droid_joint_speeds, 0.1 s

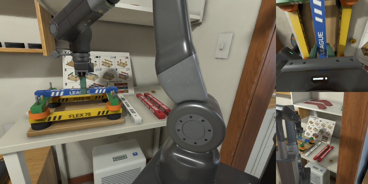R joints -10 25 91 0 64 -45, 504 12 114, 0 0 -100, 82 -57 0, 29. Torso joints 431. Base. Camera 12 324 286, 54 -79 -30, -82 -58 4

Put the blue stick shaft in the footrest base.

[0.00, 0.00, 0.00, 0.00, 0.00, 0.00, 0.58, 0.000, 0.000, 0.000, 0.00]
